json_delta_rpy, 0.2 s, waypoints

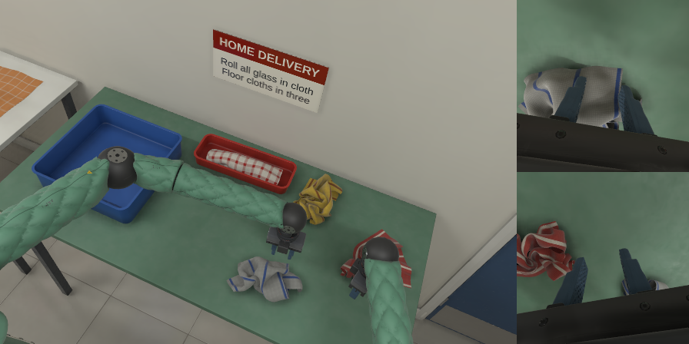R 739 -571 1002, 0 1 -100, -99 17 0, 42. L 769 -321 927, 0 0 -100, 20 -98 0, 43. Camera 115 -472 2140, 58 24 -78, 47 -88 8

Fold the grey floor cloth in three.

{"right": {"position": {"x": -1.0, "y": -0.8, "z": -0.9}}, "left": {"position": {"x": 0.8, "y": -2.1, "z": -4.2}, "rotation": {"roll": -0.4, "pitch": 0.0, "yaw": -0.6}}}
